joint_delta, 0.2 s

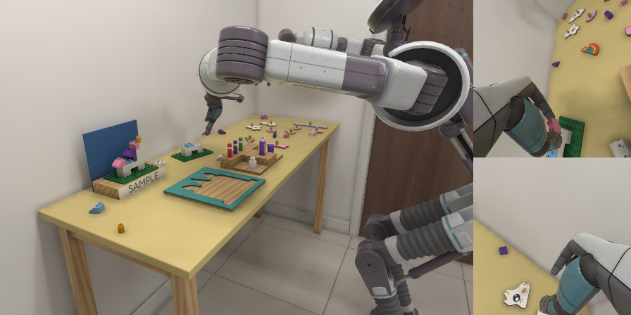R joints 144 65 -98 96 -98 64 -152, 828 -399 258, 1 0 -100, 99 11 1, 29, tips 22 24 154, 22 92 155, 9 55 93. L joints 142 43 -113 102 77 -38 1, 841 112 114, 30 17 -94, -51 86 0, 13, tips 21 -35 153, 23 -81 155, 9 -56 78. Torso joints 287. Base. Camera 91 1189 461, 46 -82 -34, -87 -49 -1

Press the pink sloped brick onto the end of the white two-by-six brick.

R504500502500502504499499t500500500i500500500m500500500 L509482486481379428717487t501488497i502513497m500500500 T494 B500500500
